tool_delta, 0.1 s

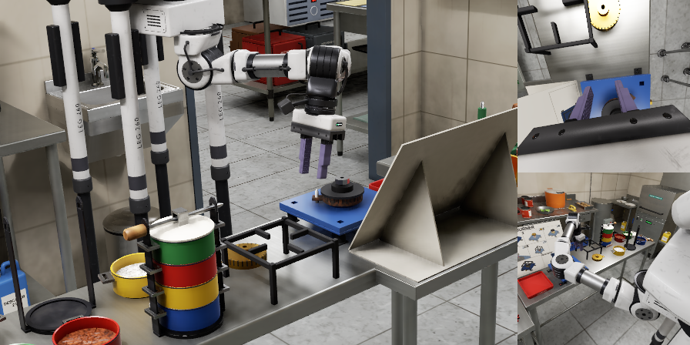R 80 607 1690, -15 98 -14, -68 0 73, 41. Camera 760, -2 34 94, 100 5 0

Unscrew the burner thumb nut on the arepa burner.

R476503496497494519500
